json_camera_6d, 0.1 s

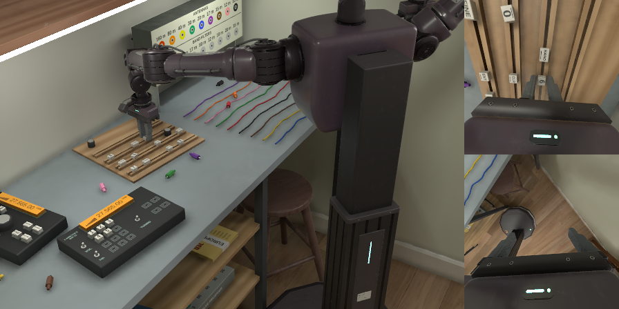R 604 -393 1930, 3 85 53, 95 -19 25, 110. L -299 -66 2005, 2 85 53, -76 -33 56, 23. Base. Camera 1038, -3 -85 -53
{"right": {"position": [0.604, -0.393, 1.930], "rotation": [-0.311, -0.496, 0.811, 0.950, -0.185, 0.251], "gripper": 0.110}, "left": {"position": [-0.299, -0.066, 2.005], "rotation": [-0.645, 0.418, -0.640, -0.764, -0.326, 0.557], "gripper": 0.023}, "base": [0.000, 0.000, 0.000]}

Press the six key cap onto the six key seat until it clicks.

{"right": {"position": [0.604, -0.393, 1.930], "rotation": [-0.311, -0.497, 0.810, 0.950, -0.185, 0.251], "gripper": 0.110}, "left": {"position": [-0.299, -0.067, 2.006], "rotation": [-0.651, 0.415, -0.635, -0.759, -0.329, 0.563], "gripper": 0.000}, "base": [0.000, 0.000, 0.000]}
